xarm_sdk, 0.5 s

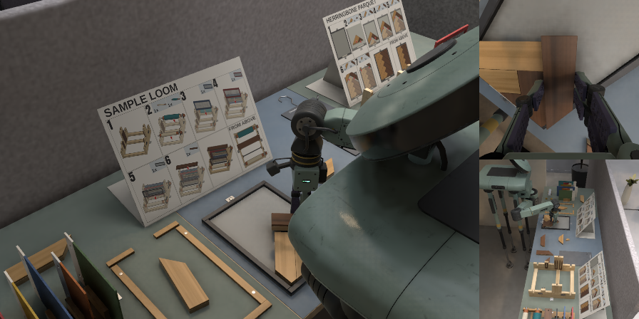R 457 -171 874, -9 9 -99, 70 -70 -13, 43. Base. Camera -44 494 1677, 58 -54 -62, -68 -73 0
arm.set_servo_cartesian([457.4, -170.6, 873.6, -172.4, 0.1, 44.9])
arm.set_gripper_position(307)
base.move(0.0, 0.0, 0.0)

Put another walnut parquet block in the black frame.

arm.set_servo_cartesian([452.5, -172.5, 861.4, -172.5, 0.0, 44.9])
arm.set_gripper_position(238)
base.move(-0.1, -0.1, 0.0)
